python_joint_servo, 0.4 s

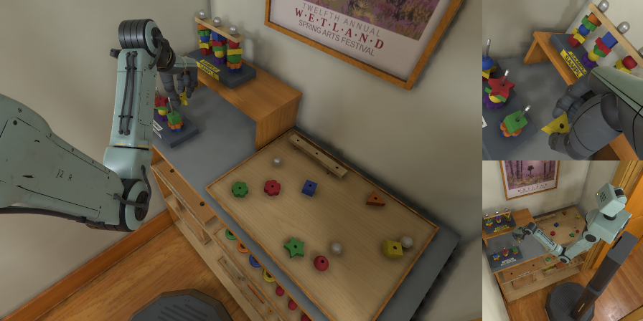R joints -17 13 116 -9 -93 12, 597 147 193, -1 -1 -100, 100 4 -1, 24, tips 19 33 148, 31 73 150, 8 77 149, -14 51 68. Torso joints 833. Base. Camera 55 -283 678, 59 25 -76, 39 -92 0
arm.servo_j([-0.305, 0.221, 2.032, -0.163, -1.630, 0.201])
arm.gripper.move(0.024)
arm.move_thumb(0.019, 0.033, 0.148)
arm.move_index(0.031, 0.073, 0.150)
arm.move_middle(0.008, 0.077, 0.149)
arm.move_ring(-0.014, 0.051, 0.068)
torso.move(0.833)
base.move(0.000, 0.000, 0.000)

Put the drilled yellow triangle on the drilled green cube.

arm.servo_j([-0.353, 0.270, 1.982, -0.168, -1.623, 0.212])
arm.gripper.move(0.009)
arm.move_thumb(0.023, 0.051, 0.143)
arm.move_index(0.029, 0.062, 0.146)
arm.move_middle(0.008, 0.069, 0.146)
